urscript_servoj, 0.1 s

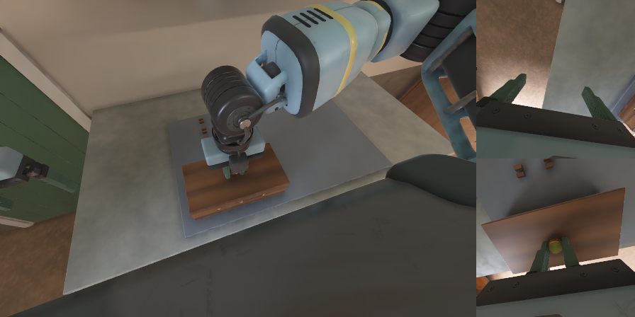R joints 137 26 -106 124 -84 75 -84, 386 -75 97, 1 0 -100, -3 -100 0, 25. L joints -3 134 20 116 116 -56 39, 455 337 119, -1 0 -100, 0 -100 0, 110. Torso joints 336. Base. Head -19 58. Camera 202 -22 462, 50 -17 -85, -32 -95 0
servoj([2.3845, 0.4621, -1.8444, 2.1585, -1.4674, 1.3164, -1.4643]) # right
rq_move(197) # right
servoj([-0.0566, 2.3449, 0.3458, 2.0259, 2.0308, -0.9826, 0.6854]) # left
rq_move(0) # left
set_torso([0.336])
set_base([0.000, 0.000, 0.0000])
set_head([-0.3299, 1.0150])

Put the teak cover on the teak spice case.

rq_move(163) # right
set_base([0.000, 0.000, 0.0003])
